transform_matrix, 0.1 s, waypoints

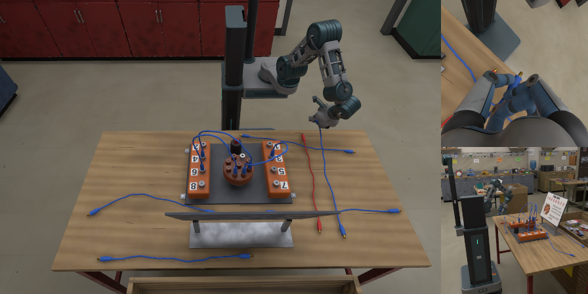R 233 -343 126, -4 56 -83, 100 2 -3, 10, tips 0 -12 158, -15 0 130, 0 16 158, 23 0 97. Base. Camera -253 -1186 990, 1 62 -78, 100 -2 0
matrix: 0.000 0.999 -0.036 0.233 0.830 0.019 0.557 -0.343 0.558 -0.030 -0.830 0.126; gripper: 0.010; thumb: 0.000 -0.012 0.158; index: -0.015 0.000 0.130; middle: 0.000 0.016 0.158; ring: 0.023 0.000 0.097
base: 0.000 0.000 0.000

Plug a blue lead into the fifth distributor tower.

matrix: -0.068 0.997 -0.022 0.221 0.885 0.071 0.459 -0.339 0.460 0.012 -0.888 0.181; gripper: 0.000; thumb: 0.000 0.001 0.151; index: -0.017 0.000 0.127; middle: 0.000 -0.003 0.148; ring: 0.023 0.000 0.099
base: 0.001 0.000 0.000
